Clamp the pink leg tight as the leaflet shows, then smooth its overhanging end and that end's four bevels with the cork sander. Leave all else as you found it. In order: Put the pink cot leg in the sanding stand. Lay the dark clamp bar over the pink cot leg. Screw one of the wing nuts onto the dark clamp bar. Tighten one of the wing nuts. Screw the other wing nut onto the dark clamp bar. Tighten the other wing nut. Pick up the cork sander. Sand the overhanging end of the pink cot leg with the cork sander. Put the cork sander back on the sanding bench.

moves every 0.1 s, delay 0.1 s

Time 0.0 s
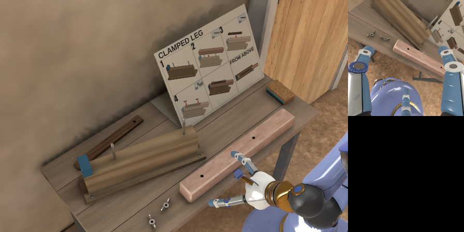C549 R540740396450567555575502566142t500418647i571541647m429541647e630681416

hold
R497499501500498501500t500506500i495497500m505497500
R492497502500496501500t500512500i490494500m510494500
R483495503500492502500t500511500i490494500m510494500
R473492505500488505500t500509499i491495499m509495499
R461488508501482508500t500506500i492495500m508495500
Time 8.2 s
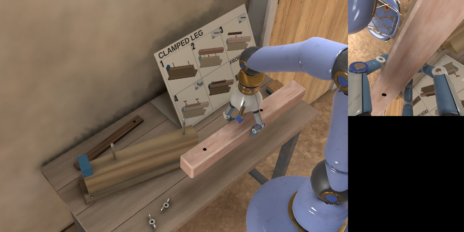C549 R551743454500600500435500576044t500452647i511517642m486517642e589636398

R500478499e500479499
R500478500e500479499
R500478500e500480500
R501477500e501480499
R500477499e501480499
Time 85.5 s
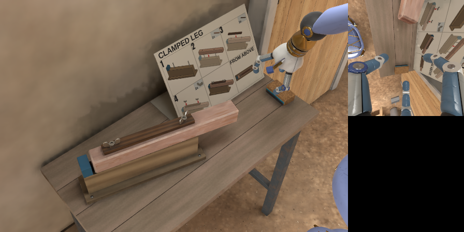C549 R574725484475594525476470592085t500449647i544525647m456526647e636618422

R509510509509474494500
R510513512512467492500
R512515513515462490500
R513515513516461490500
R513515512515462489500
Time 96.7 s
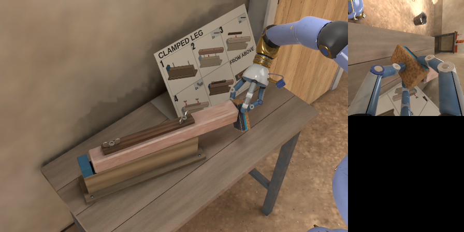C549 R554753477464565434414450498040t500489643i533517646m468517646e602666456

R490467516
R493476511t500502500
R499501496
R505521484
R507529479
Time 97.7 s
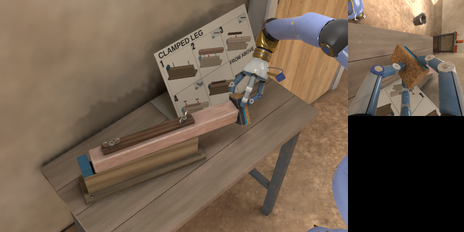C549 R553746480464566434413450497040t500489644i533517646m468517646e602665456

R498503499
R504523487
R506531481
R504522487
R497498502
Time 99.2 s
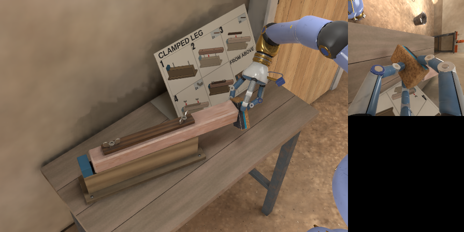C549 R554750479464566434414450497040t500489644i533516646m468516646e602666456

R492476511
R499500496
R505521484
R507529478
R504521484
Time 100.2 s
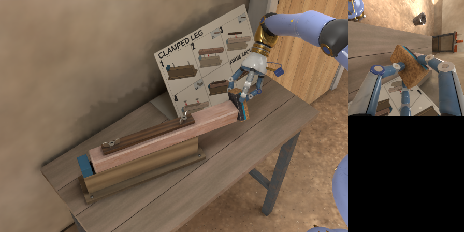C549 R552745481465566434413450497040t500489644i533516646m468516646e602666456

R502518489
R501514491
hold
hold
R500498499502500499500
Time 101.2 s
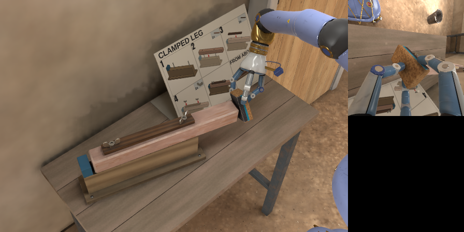C549 R554743479484585450405473485040t500489644i533516646m468516646e596657443

R487482491523495476500
R485486490522496477500
R487491491517497483500
R491495494511497489500
hold
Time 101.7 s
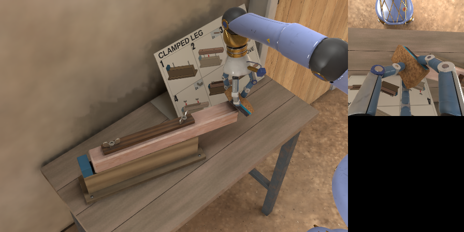C549 R549737475518597482404513476040t500489644i533516646m468516646e586657425

hold
hold
hold
R501502499
R510512500
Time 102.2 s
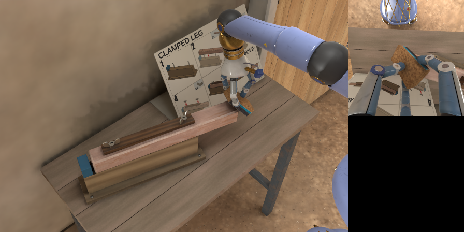C549 R549738475519597483404514475040t500489644i533516646m468516646e586657424

R516518501
R502505501
R482486501
R472476501
R474479500
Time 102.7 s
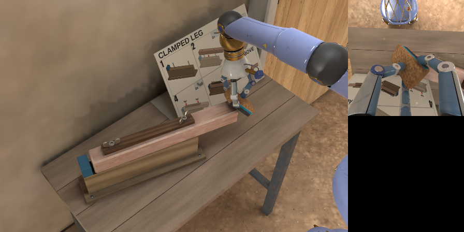C549 R546736476519597483404514475040t500489644i533516646m468517646e585659426

R494497499
R515516499500501500500
R526525498
R524524498
R504505497
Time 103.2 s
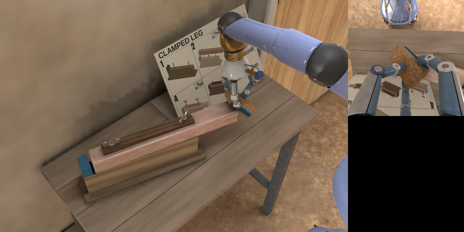C549 R552742476519597483404515476040t500488644i533516645m468516646e586658424

R484486497
R473476497
R475478497
R494497497
R515516498
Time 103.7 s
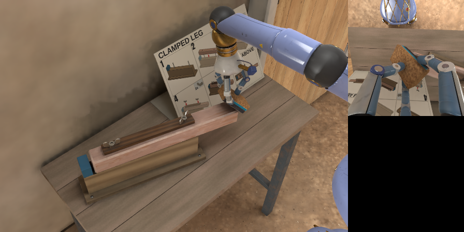C549 R545734475520597483404515476040t500489644i533516646m468516646e585660425

R526525498
R524524498
R504506499
R483486500
R472477500
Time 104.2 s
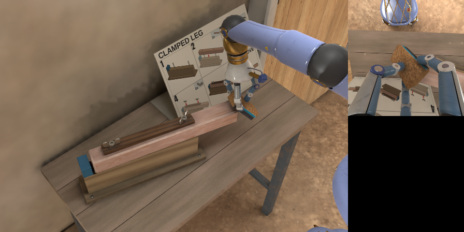C549 R550739474519597483404515476040t500488644i533516645m468516646e585658423

R474479500
R494497501
R515517502m540492481
R525526502i460493482
R523524502
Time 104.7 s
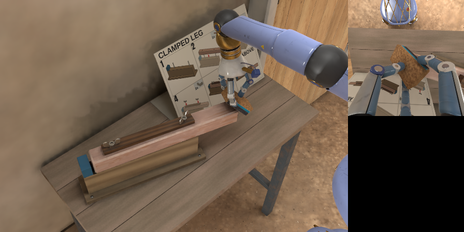C549 R550740475519597483404515476040t500488644i533516645m468516646e585658423

R503507501
R483487501
R472477501
R474479500
R494497499
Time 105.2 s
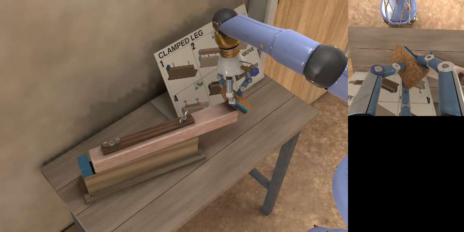C549 R544734476520597483404515476040t500488644i533516646m468516646e585662426

R515516499
R526525498
R524524497
R504505497
R483486497
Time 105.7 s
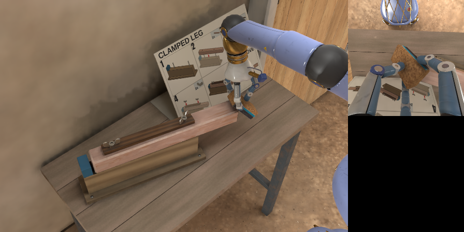C549 R552742476519597483404515476040t500488645i533516645m468516646e585658423

R473477497
R475478497
R494496497
R515516498
R526525498
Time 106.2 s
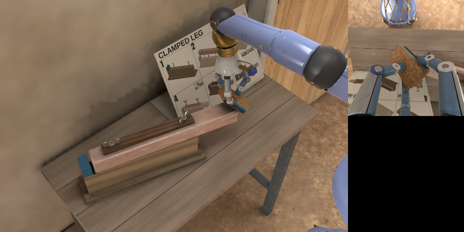C549 R547737474520597483404515476040t500488644i533516645m468516646e585659423

R524524498
R504506499
R483487500
R472477500
R474479500
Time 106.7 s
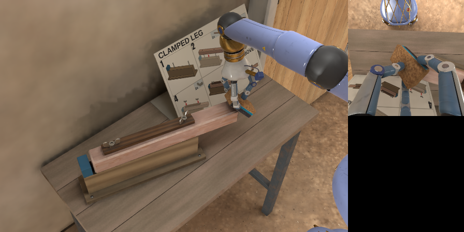C549 R547736474520597483404515476041t500488645i533516645m468516646e585660423

R494497501
R514515502
R514515501
hold
hold
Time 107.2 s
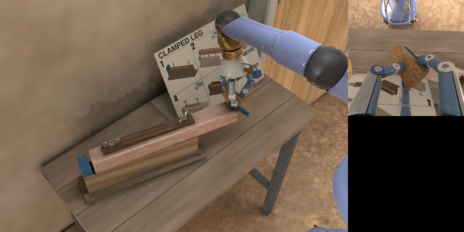C549 R548738475519597483404515476040t500488644i533516645m468516646e585659423

hold
R503501500500502503500
R508500500500505506500
R514500497500510512500
R519501495500516517500
R521504492500520521500
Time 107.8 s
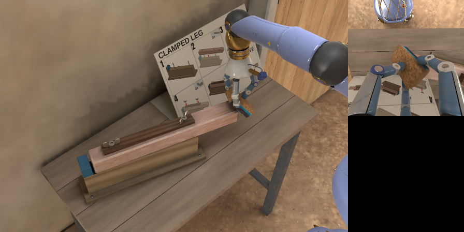C549 R552738474504598481401502487040t500488645i533516645m468516646e590648419

R518509489500521523500
R515513487499522525500
R513516486499524526500
R508516487499523524500
R503515488499520521500
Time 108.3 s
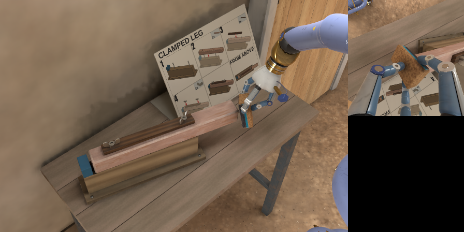C549 R558745468453588489414458528040t500488645i533516645m468516646e605633420

R500512493499514515500
R499508497499509510500
R498504498500505506500
hold
R500499500
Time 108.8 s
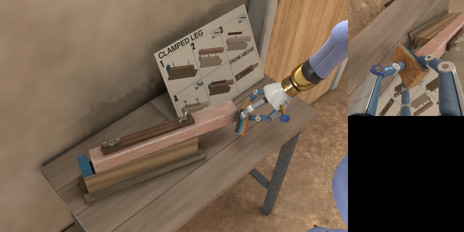C549 R558749465435576499432442544040t500488645i533516645m468516646e606633423

hold
R499502500
R497515497
R495524495
R497506501
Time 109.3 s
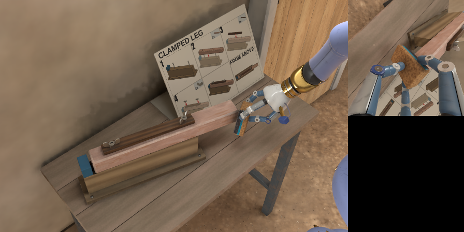C549 R557753464435576499432441544040t500488645i533516645m468516646e602637424

R501478509
R503464512
R502468511
R499493503
R496520495
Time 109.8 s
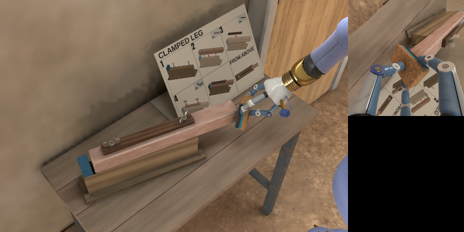C549 R558744468435576499431442544041t500488644i533516645m468516646e609631423

R494534490
R494531491
R496505497
R499478504
R501463508t500504498
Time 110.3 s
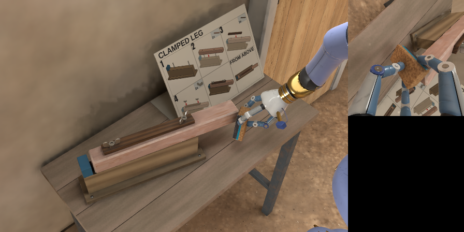C549 R556753465435576499431442544041t500487645i533516645m468516646e606634425

R501466508
R498492502
R495519494
R493533490
R494532491
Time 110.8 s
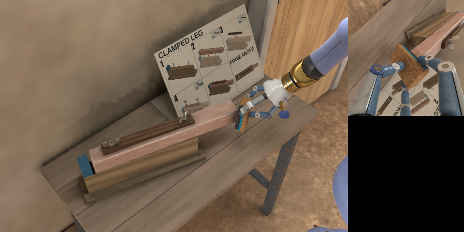C549 R557749465435576499431442544041t500488644i533516645m468516646e606634425

R497507498
R500479506
R502464511
R502467512
R500494505
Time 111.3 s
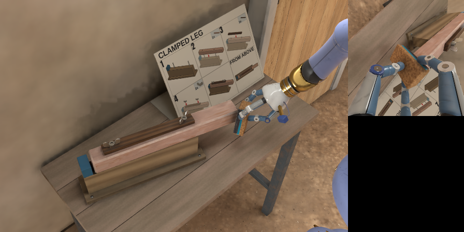C549 R557745466435576499431442544041t500487644i533516645m468516646e612629423

R497521498
R495535494
R496531494
R499505500
R502478508
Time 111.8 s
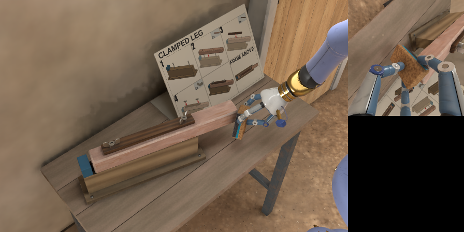C549 R556756464435576499431442544041t500487644i533516645m468516646e605636427

R503464512
R502468511
R498493503
R495520495
R493534490
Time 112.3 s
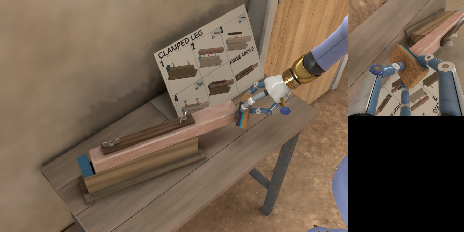C549 R557746467435576499432441543041t500487644i533516645m468516646e610631427

R494531490t500504499
R496506497
R499479505
R501463508
R501465508
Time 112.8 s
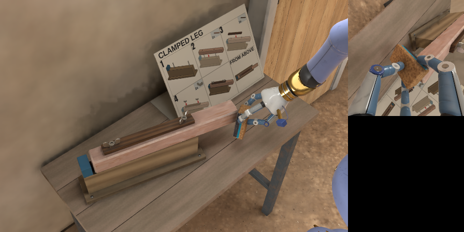C549 R557749466435576499431442544041t500487645i533516645m468515646e612630426

R498492501
R495520494
R494534490
R494531491
R497506498
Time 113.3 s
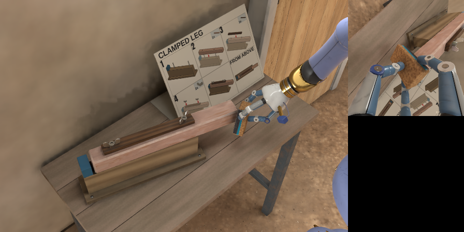C549 R556753464435576499432442544041t500487645i533516645m468516646e607635428

R502478507
R504464512
R502468512
R499493505
R497517498
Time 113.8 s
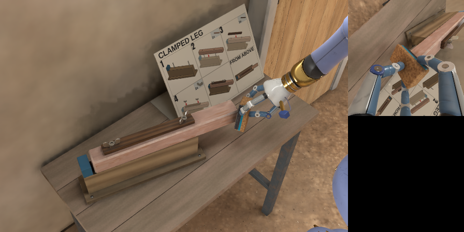C549 R557743467435576499431442543041t500487645i533516645m468515646e614629426

R496519497
R497508499
hold
hold
R502503501500498503500
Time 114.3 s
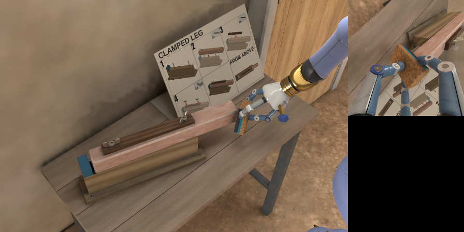C549 R557749466435576499432442544041t500487645i533516645m468516646e611631428

R506506502501495507500
R510511505504489513500
R513515509507484520500
R510518514508482524500
R504519516508481525500
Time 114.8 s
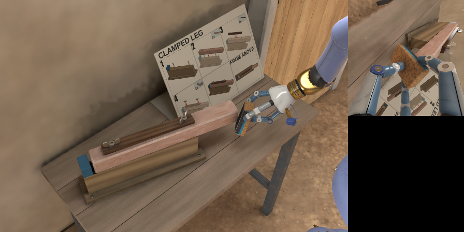C549 R561754468420559489441424527041t500488645i533517645m468516646e608645446

R499518516508481525500
R496516515507483524500
R493512513506484522500e504553531
R490509511506485520500e503548522
R491506508505489516500
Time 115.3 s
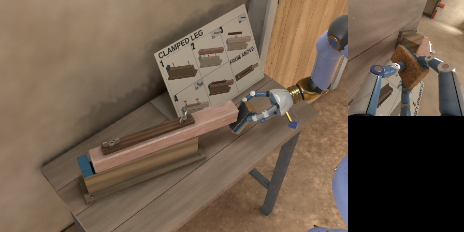C549 R558761475409524465474403501041t500488645i533517645m468516646e609675466

R494502505503493511500
R497500502502497506500
hold
R500500500
hold
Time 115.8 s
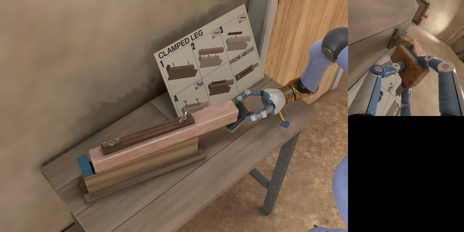C549 R556762477410513458489401495041t500488645i533517645m468516646e610681468

R498502499
R488510495
R481515493
R493501500
R513481508
